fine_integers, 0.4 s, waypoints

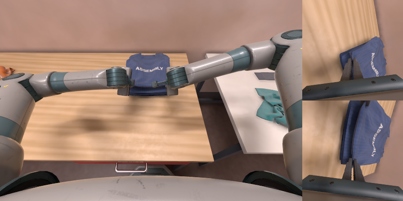R 614 -95 896, 60 1 -80, 80 6 60, 7. L 612 119 897, 60 -3 -80, 79 -13 60, 7. Base. Head 0 55. Camera 128 0 1430, 57 0 -82, 0 -100 0
61441,-9527,89561,17900,19015,6166,657,61232,11881,89738,19761,17209,6393,735,0,0,0,-9,9602

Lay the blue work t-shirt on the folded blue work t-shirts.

60321,-9736,88907,17886,19094,6148,413,60312,11823,88849,19761,17218,6389,706,-2,21,1,17,9594
